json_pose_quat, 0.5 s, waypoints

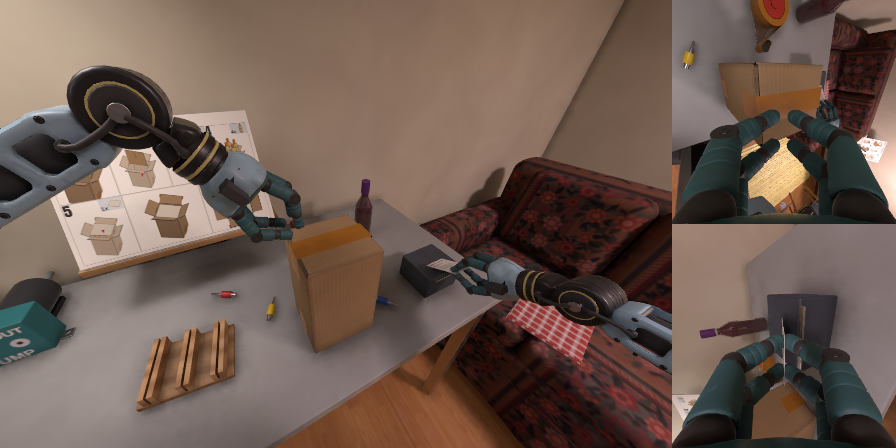R 470 -394 115, 82 26 -50, -48 -15 -86, 0, tips 19 -5 130, 19 5 130, -19 5 129, -19 -5 130. L 450 8 323, 18 -58 -79, 23 -76 61, 7, tips 19 11 131, 19 -12 131, -19 -12 131, -19 11 131. Base. Head -10 35. Camera 139 -17 531, 80 -14 -58, -17 -98 0
{"right": {"position": [0.470, -0.394, 0.115], "rotation": [0.401, -0.698, 0.514, -0.295], "gripper": 0.000, "thumb": [0.019, -0.005, 0.130], "index": [0.019, 0.005, 0.130], "middle": [-0.019, 0.005, 0.129], "ring": [-0.019, -0.005, 0.130]}, "left": {"position": [0.450, 0.008, 0.323], "rotation": [0.319, 0.937, 0.138, 0.047], "gripper": 0.007, "thumb": [0.019, 0.011, 0.131], "index": [0.019, -0.012, 0.131], "middle": [-0.019, -0.012, 0.131], "ring": [-0.019, 0.011, 0.131]}, "base": [0.000, 0.000, 0.000], "head": [-0.175, 0.613]}

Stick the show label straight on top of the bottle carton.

{"right": {"position": [0.543, -0.351, 0.245], "rotation": [0.438, -0.822, 0.306, -0.195], "thumb": [0.019, 0.021, 0.113], "index": [0.019, -0.031, 0.102], "middle": [-0.019, -0.027, 0.104], "ring": [-0.019, 0.030, 0.102]}, "left": {"position": [0.451, 0.008, 0.323], "rotation": [0.320, 0.936, 0.139, 0.047], "gripper": 0.004, "thumb": [0.019, 0.010, 0.131], "index": [0.019, -0.010, 0.131], "middle": [-0.019, -0.010, 0.131], "ring": [-0.019, 0.010, 0.131]}, "base": [0.000, 0.000, 0.001]}
